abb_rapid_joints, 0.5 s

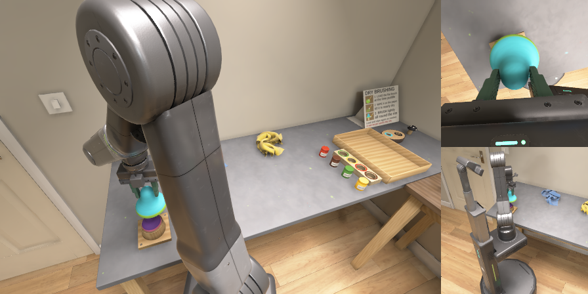R joints -58 21 103 0 56 46, 316 286 193, 0 0 -100, 20 -98 0, 48. Torso joints 461. Base. Camera -84 10 715, 78 7 -62, 9 -100 0
MoveAbsJ [-58.0,21.0,103.3,-0.1,55.6,46.2], vmax, fine, tool0;
g_MoveTo 47.7;
Set_torso [461.3];
Set_base [0.0,0.0,0.0];

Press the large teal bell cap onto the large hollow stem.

MoveAbsJ [-61.8,24.3,107.8,-0.2,47.9,50.1], vmax, fine, tool0;
g_MoveTo 37.0;
Set_base [0.1,0.0,0.0];
